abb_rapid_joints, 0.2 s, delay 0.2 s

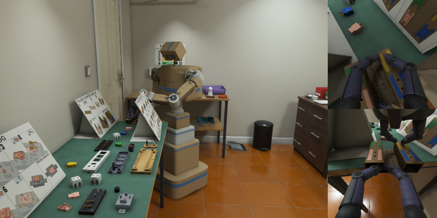R joints 8 -3 -39 94 1 -24 93, 469 63 17, 76 60 -25, 61 -79 -3, 0, tips 0 -5 144, 0 8 145. L joints 53 -1 -63 75 17 -89 147, 579 79 48, 68 19 -70, 28 -96 0, 11, tips 0 14 146, 0 -14 146. Torso joints 415. Base. Camera 1580 1736 587, -61 -75 -24, -78 63 0
T_ROB_R: MoveAbsJ [7.8,-3.1,-38.8,93.5,0.6,-23.9,92.6], vmax, fine, tool0;
T_ROB_R: g_MoveTo 0.0;
T_ROB_R: Set_thumb [0.0,-5.3,144.5];
T_ROB_R: Set_index [0.0,7.5,145.3];
T_ROB_L: MoveAbsJ [53.0,-1.2,-63.0,75.1,16.7,-88.8,147.4], vmax, fine, tool0;
T_ROB_L: g_MoveTo 11.4;
T_ROB_L: Set_thumb [0.0,14.1,145.8];
T_ROB_L: Set_index [0.0,-13.9,146.2];
Set_torso [415.1];
Set_base [0.0,0.0,0.0];

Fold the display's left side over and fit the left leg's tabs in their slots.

T_ROB_R: MoveAbsJ [7.7,-3.4,-39.1,93.8,0.9,-24.5,92.2], vmax, fine, tool0;
T_ROB_R: g_MoveTo 0.3;
T_ROB_R: Set_thumb [0.0,-3.3,143.5];
T_ROB_R: Set_index [0.0,2.6,143.3];
T_ROB_L: MoveAbsJ [52.8,-0.9,-63.1,75.2,16.7,-89.2,147.3], vmax, fine, tool0;
T_ROB_L: g_MoveTo 9.3;
T_ROB_L: Set_thumb [0.0,12.2,145.3];
T_ROB_L: Set_index [0.0,-14.0,146.1];
Set_base [-0.1,-0.2,0.0];
